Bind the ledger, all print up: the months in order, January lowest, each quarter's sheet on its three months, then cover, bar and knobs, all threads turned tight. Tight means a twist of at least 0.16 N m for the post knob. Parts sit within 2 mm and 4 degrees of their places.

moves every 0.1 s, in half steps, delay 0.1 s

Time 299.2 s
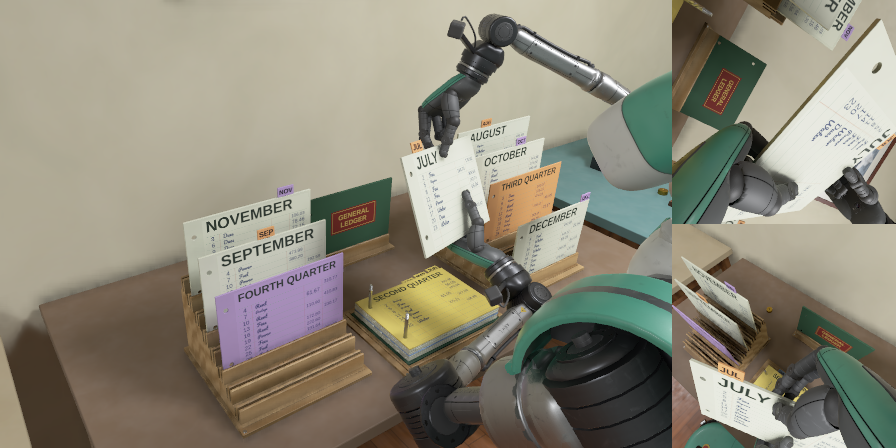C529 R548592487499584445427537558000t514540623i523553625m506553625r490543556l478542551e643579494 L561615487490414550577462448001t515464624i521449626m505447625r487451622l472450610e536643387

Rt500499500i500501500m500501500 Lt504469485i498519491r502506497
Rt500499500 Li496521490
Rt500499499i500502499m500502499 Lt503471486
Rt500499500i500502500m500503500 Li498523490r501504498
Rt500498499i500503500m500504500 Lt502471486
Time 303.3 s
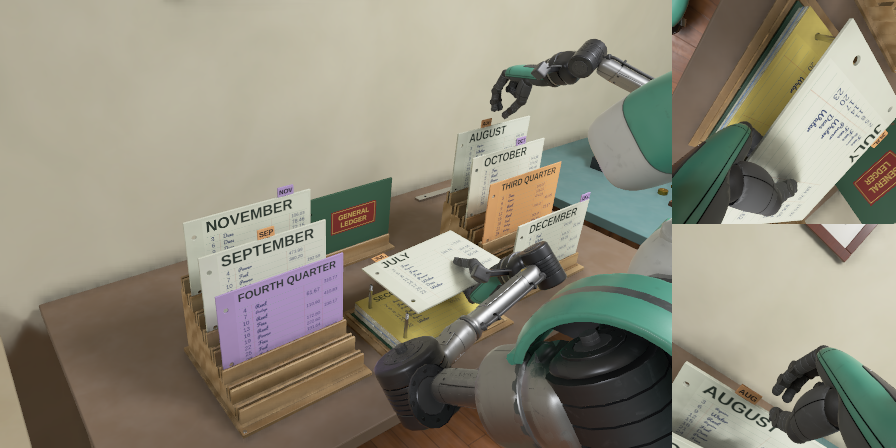C529 R596598563478593530448463577012t515534624i523561626m506560626r490540566l478539560e682589481 L564656490463504593509401508000t516462624i521448626m504450624r488452621l472451609e530636390

R497536505502500501500 L489514491t500471486m501505497r500502499
R499534502
R500532500
R498528499
R498516499
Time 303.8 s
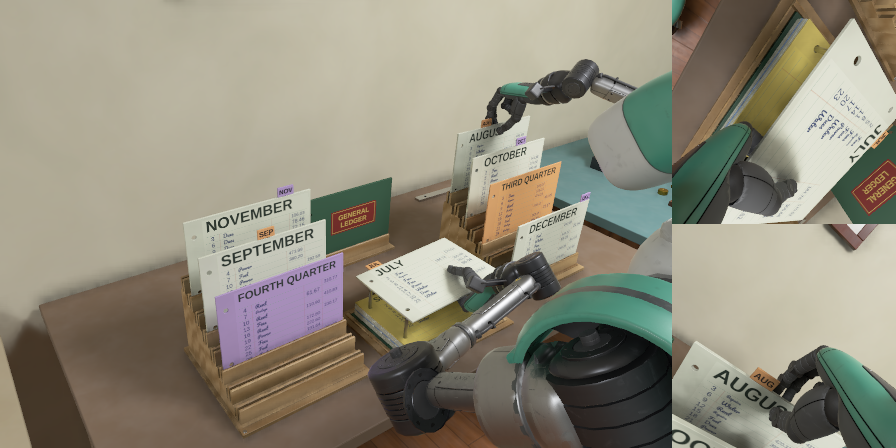C529 R595607565478593531448462576012t515534624i523561626m506560626r490540566l478539560e683590480 L562658489461504592509401508000t515462624i521448626m504450624r487452621l472451609e528637389

hold
hold
hold
Rt500505500i500494500m500495500 L502506501
L502512501
Ri500493499m500494499 L500518500
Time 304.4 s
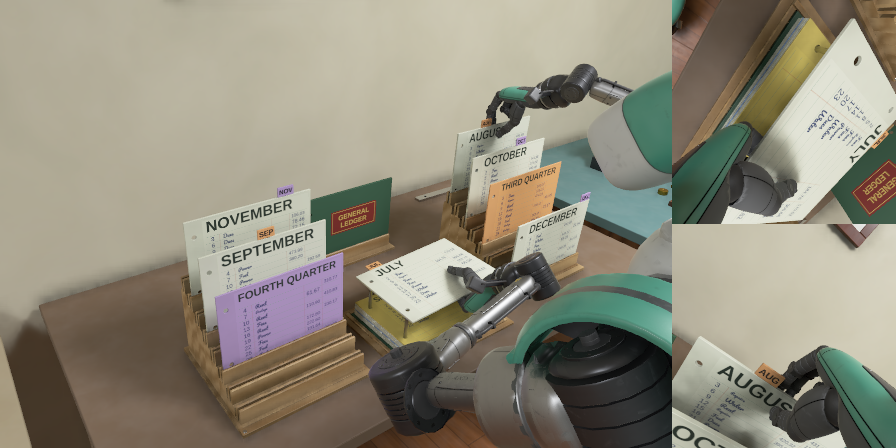C529 R595608565478593531448462576007t515536624i523558626m506558626r490540566l478539560e684591480 L562659489461504592509401508000t515462624i521448626m504450624r487452621l472451609e528637389

Rt500504500i500494499m500494499 L500522500
Rt500501500i500498500m500499500 L500524500
Rt501513495i499494497m500496497r500500498l501501499 L501522498
Rt503525489i497489495m499491494r500500497l501500497
Rt504532484i496484493m499486492r500500497l501500497 L498504499
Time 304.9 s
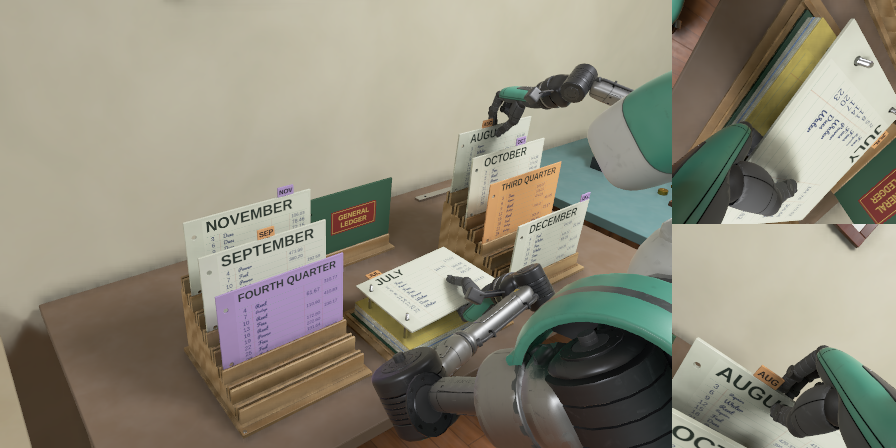C529 R595608565478593531448462576000t515539624i524554626m506554625r490540565l479539559e684591480 L562665489461504592509401508000t515462624i521448626m504450624r487452621l472451609e529638388

Rt504529485i496484493r500500497l501500497
R501498498i497483492r500500497l501500497
Rm499486492r500500497 L501498498504500497500t500478491i499517493m500503499
Rr500500497l500500498 L499494497509500489500t500492497i500506498m500501499r500501500
L498492499514500478500t500501500i501499500m500499500r500499500
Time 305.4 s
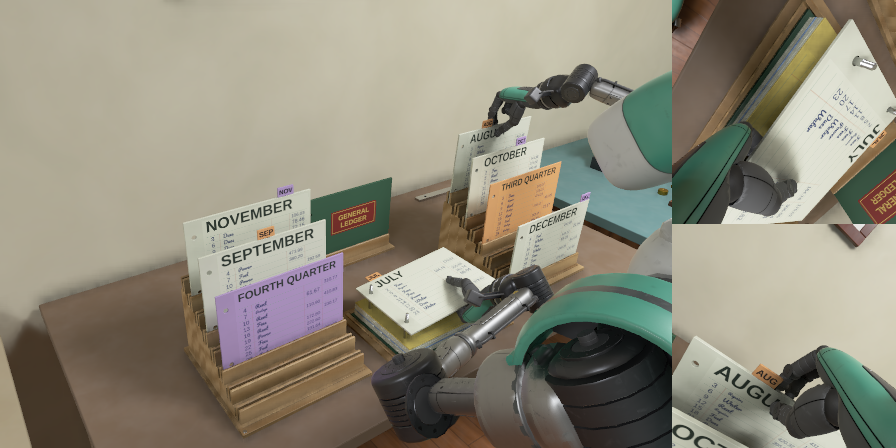C529 R595608565478593531448462577000t517539624i529552625m507553624r490540560l479539555e684591480 L562665489461503592508401506000t515462624i519448626m504449624r487452621l472451609e529639387

Rm498488493r500501497l500501498 L498488499519500474500i501499501m500499500r500498500l500498500
L500488500518500476500t500502500i500499500m500498500r500498500l500497500
L505488503511500488500t500502500i500499500m500498500r500497500l500496500
R500494500t502530485r499501499l500501499 L510490510503498502500t500505500i500493500m500494500r500493500l500493500
R500476500 L515494515498496512500t500512500i500482499m500488501r500488500l499484500
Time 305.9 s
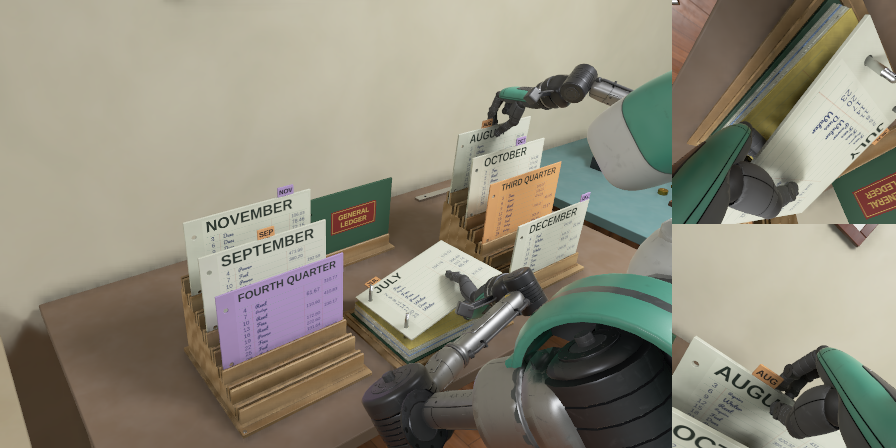C529 R595608564478593531448462577000t517539624i528552625m506553624r490540557l479540552e684591480 L563662489461498592491401494004t516465624i520447626m504446624r487449621l473447609e526641383

R499452502497500498500 L518492517496494516500t500515500i501476496m500485501r500483501l499484500
R495426502489500491500i491484492r500502499l500501499 L521490519497496517500t500510500i501478494m500488501r501488500l500489500
R483412497481498485500 L528490523498498515500t500503500m500492500r501490500l501492500
R455422477479498484500 L536494529501502507500i500501502m500496500
R428442457482500487500 L545496530502506501500i500508503m500499500
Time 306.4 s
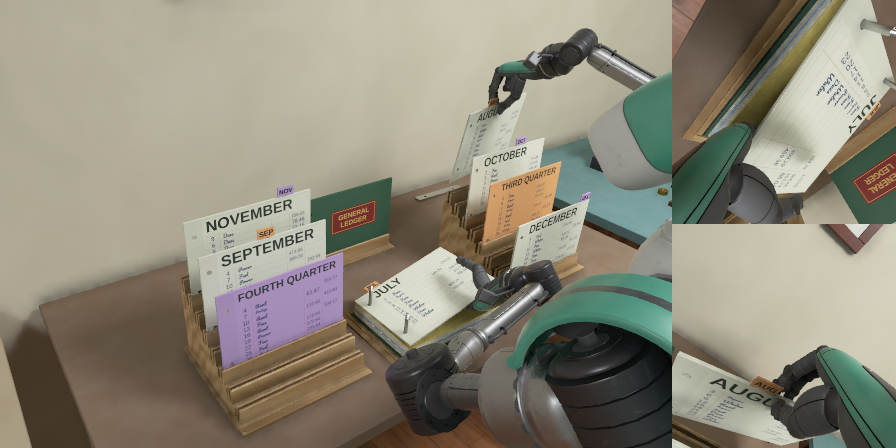C529 R594595565483596524446471579000t516539624i528550624m506554625r490542556l478542551e677588485 L567660494459495591504400496039t516479624i521420622m504429625r488431621l472430609e534639390

R410466443487500490500 L552498518502510497500
R407478436492500493500t505531484e443472516 L558500496500510496500m500501500
R406486434496500495500 L559500464497508496500i500503500
R405486433497500498500 L560500438495504497500i500503500
R403488432495500497500 L558502420i500503500e523544467
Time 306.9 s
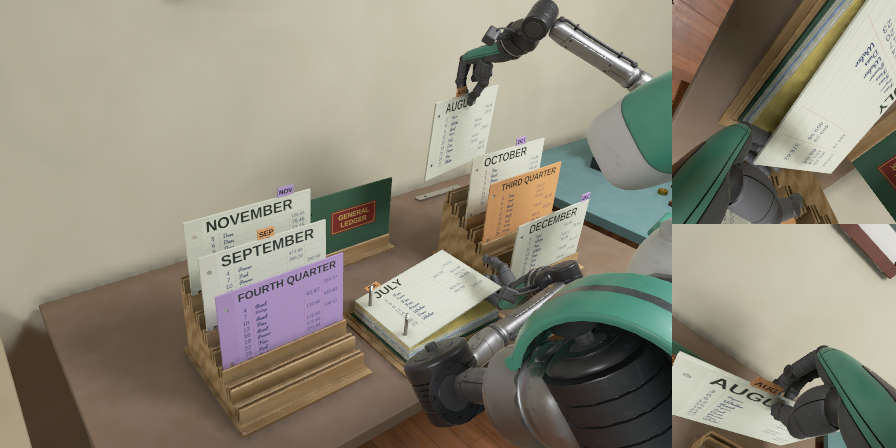C529 R571586549491599513444485581000t516539624i527550624m506554625r490543556l478542551e660580491 L583660493465495594502400496035t516478624i521427625m504428625r488428622l473427609e541639394

R404488435495500497500 L554502420500500500500e537562450
R406488434494500494500 L521490446509498508500i500502500e527552451
R411490429492500493500 L490474476521498516500i500501500e503530465
R428498420484500488500t506531484i492485492 L470466492528498520500e482512479
R449510414477500485500 L464466494529498521500i500499500e478508478
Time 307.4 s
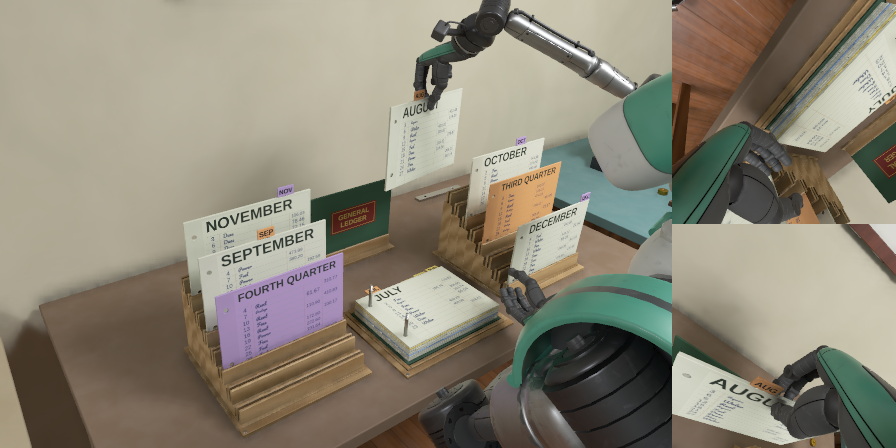C529 R549584533495600507443491582000t516539624i527550624m506554625r490543556l478542551e641574493 L589657480465489593506401490034t516478624i521430625m504428625r488428622l473427609e546649384

R476516413471500482500 L463466493531498522500e478510474
R494522416469500478500i496485493 L465470489531498522500e482514467
R502524419467500477500 L464474487531498522500e482514467
R502524419465500476500 L462476486530498524500e474506472
R501526420465500476500 L462480486528498523500
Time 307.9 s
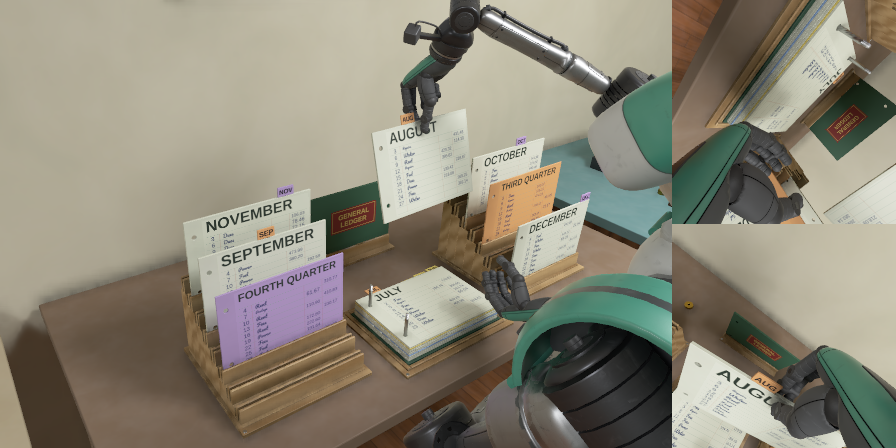C529 R543589508513597480445524580000t516539624i523552625m506553624r490543556l478542551e628571491 L579647477469455584526411463034t516478624i521429626m504428625r488428622l473427609e540652377

R501526425469500478500e472498493 L459480486529498521500
R501522436473500483500e481494494 L460478485531498522500
R502514451478500486500e491490492 L462476486531498522500
R504508472 L464478487529498521500
R500502491495500497500 L463480488528498520500
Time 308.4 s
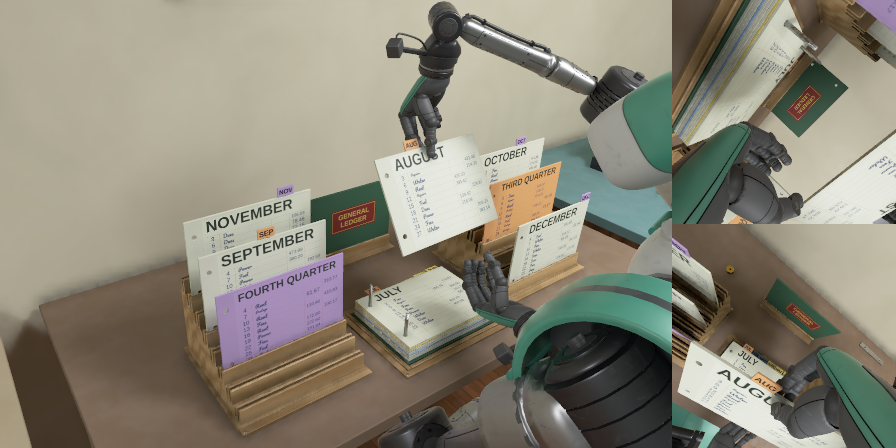C529 R544595491528586458451550571000t516539624i523552625m506553624r490543556l478542551e622570489 L569641473479430568543431442034t516478624i521429626m504428625r488428622l473427609e531650373

R500498500 L469482490524498518500
Rm499489495 L477488492518500513500
L489492496509500508500
hold
hold
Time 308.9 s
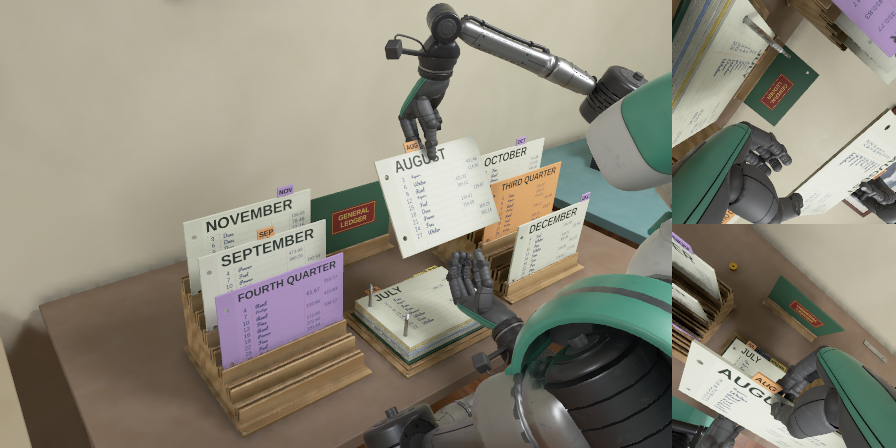C529 R544595491529586458451551571000t516539624i523552625m506553624r490543556l478542551e622570489 L564637471488418556550446432034t516478624i521429626m504428625r488428622l473427609e526648373

hold
L494470519t499496500i500505500m500505500r500505500l500504500
L489440540502500501500
L488418555t500496500i500506500m500505500r500505500l500504500e496470539
L488418558t500496500i500506500m500505500r500505500l500505500e497468542
L490424550i500506500m500505500r500505500l500505500e498472536
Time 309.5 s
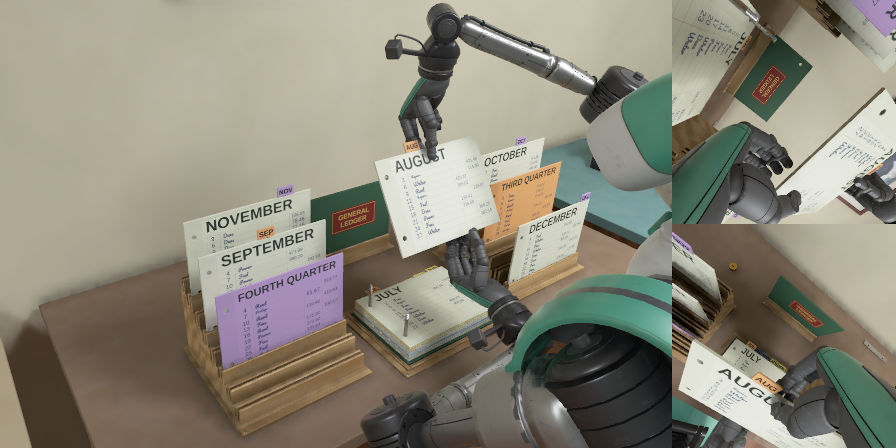C529 R544595491528586458451551571000t516539624i523552625m506553624r490543556l478542551e622570489 L562629476488417555551447432027t515475624i521433626m504433625r488432622l473430609e525645377

L493442537500500500500t500496500i500506500m500505500r500505500l500505500e500480528
L494466519t500496500i500506500m500505500r500505500l500505500
Lt500496500i500506500m500505500r500505500l500505500
L500498500t500496500i500506500m500505500r500505500l500505500
Lt500496500i500506500m500505500r500505500l500505500
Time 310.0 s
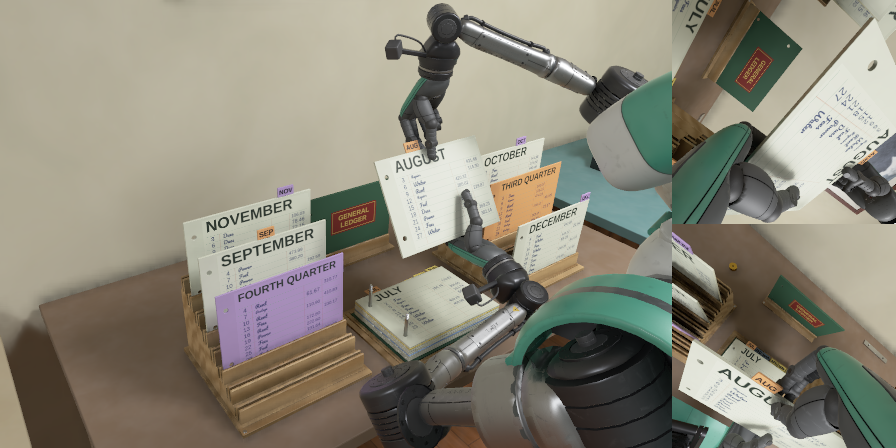C529 R544595491528586458451551571000t516539624i523552625m506553624r490543556l478542551e622570489 L560615486488417555551447432013t515469624i521442626m504440625r488440622l473438609e525640383

Lt500496500m500505500r500505500l500505500
Lt500496500m500505500r500505500l500506500
Lt500495500
Rt504531484m500490495 Lt501490496i499510496m500502498r500506500l500506500
Lt502478491i498516494m500504497
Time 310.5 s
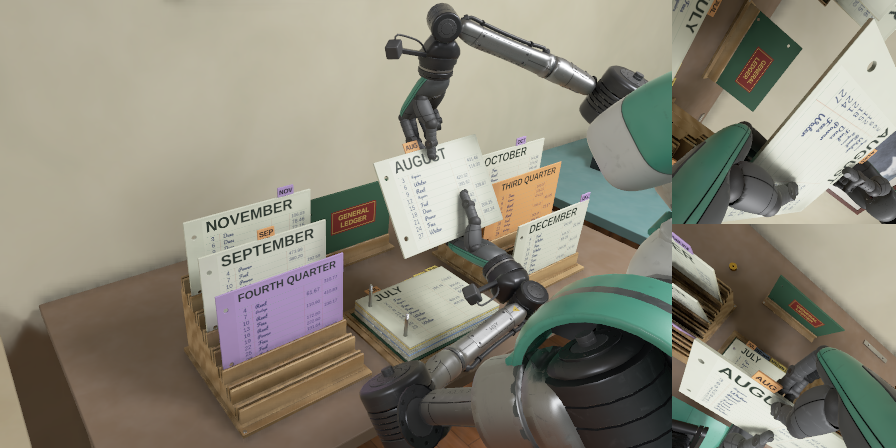C529 R544595491529586458451551571000t516539624i523552625m506552624r490543556l478542551e622570489 L560615486488417555551447432002t515465625i521448626m504448626r488448622l473446610e525640383

Lt504470485i498521490m501507495
Rt503524489i497487494m499493496 Li499520491r501505497
Rt501509497i499496498m499498499 Lt504470486i500521490m500507497r501506497
Rt500499500i500501500m499501500 Lt503471486
Rt500499500i500501500m500502500 Lr501504498
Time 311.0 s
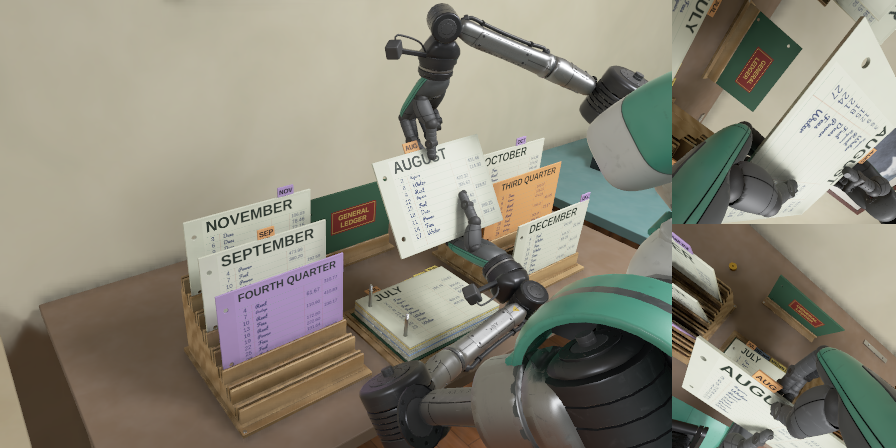C529 R544595491528586458451551571000t516539624i524553625m507552624r490543556l478542551e622570489 L560615486488417555551447432000t516462624i521449626m505449624r487451622l473451610e525640383

Rt500499500i500501500m500502500 Lr501504498
Rt500499500i500502500m500503500
Rt500496499i500505499m500505500r500499501l500499501
Rt499496500i500505500m500505501r500497503
Rt499498500r500498506l501498505
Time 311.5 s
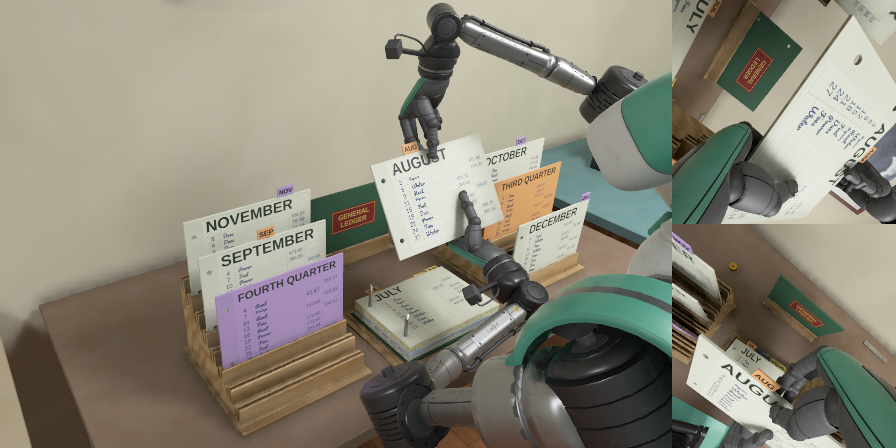C529 R544595491529586457451551571005t516536624i524556625m507556624r490543556l478542551e622570489 L560615486488417555551447432000t516462624i522449626m503450624r488452622l473451610e525640383

Rl501499503
Rr500500503l500499503
Rr500500502l500499504
R500496500r500500502
R494486506r500500502l501500503
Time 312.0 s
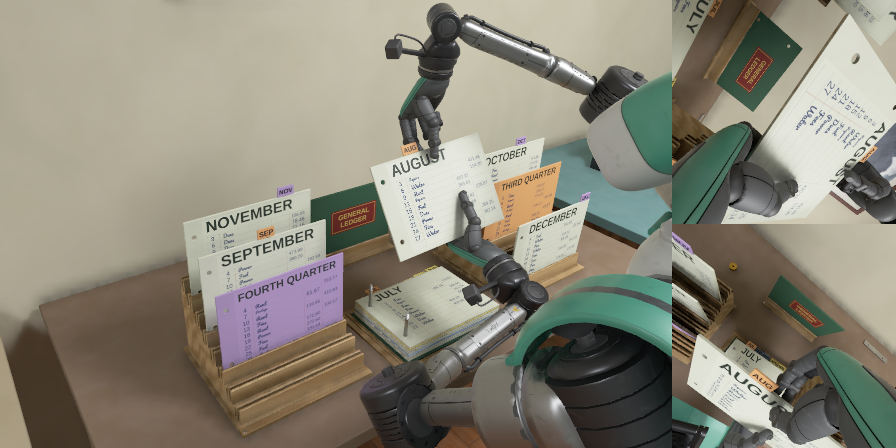C529 R544595491529586457451551571012t515533624i524560625m507560625r490540562l478539556e622570489 L560615486488417555551447432000t516462624i522449626m503450624r487452622l473451610e525640383

R488470514r500500502 L501502498
R475446520503500504500r500500502 L502522488497500498500
R460436519505500507500 L507544479490500494500t501471486m501505498
R441464490515504518500 L511550485481500489500
R429502458524506527500e494492494 L513542498475498484500
